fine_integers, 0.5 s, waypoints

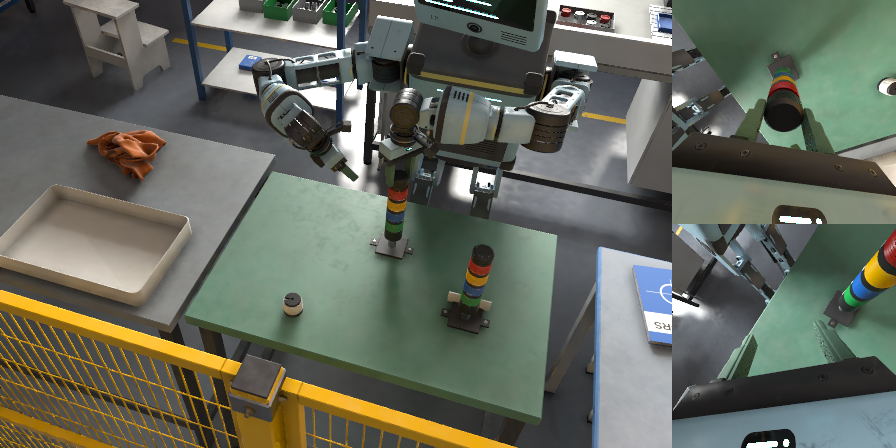R 343 -279 1003, -40 43 -81, 73 69 0, 78. L 409 -120 1064, 1 0 -100, 77 -63 0, 49. Base. Camera 1543 66 2063, -67 -21 -72, -30 95 1
34345,-27902,100252,-10076,-23376,-3267,7819,40867,-11981,106411,28389,13424,113,4868,0,0,0

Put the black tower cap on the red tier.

34336,-27909,100253,-10055,-23403,-3230,7819,40867,-11981,105411,29037,12006,144,3538,-46,28,1
